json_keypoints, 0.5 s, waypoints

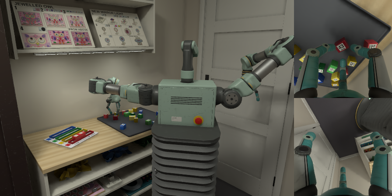R 347 -362 238, 0 0 -100, 0 100 0, 142, tips 0 -82 147, 71 41 147, -71 41 147. L 440 551 62, 0 0 -100, -27 96 0, 46, tips 0 31 147, 27 -15 147, -27 -16 147. Base. Camera -1050 -6 584, 95 19 -25, 20 -98 -1
{"right": {"points": [347.5, -362.6, 357.8, 347.2, -443.4, 237.6, 347.1, -281.3, 237.9], "thumb": [0.0, -81.8, 146.7], "index": [70.7, 40.8, 146.7], "middle": [-70.7, 40.8, 146.7]}, "left": {"points": [439.7, 550.9, 182.2, 431.1, 582.8, 62.3, 448.7, 519.6, 62.1], "thumb": [0.0, 30.5, 146.8], "index": [26.7, -15.2, 146.8], "middle": [-26.9, -15.6, 146.5]}, "base": [0.0, 0.0, 0.000]}

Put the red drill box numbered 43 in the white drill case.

{"right": {"points": [347.0, -362.5, 357.9, 347.0, -443.3, 237.8, 346.8, -281.2, 238.0]}, "left": {"points": [432.7, 550.8, 156.5, 424.7, 577.5, 36.6, 440.9, 524.8, 36.4], "thumb": [0.0, 22.5, 146.8], "index": [19.7, -11.1, 146.8], "middle": [-20.4, -11.6, 146.5]}}
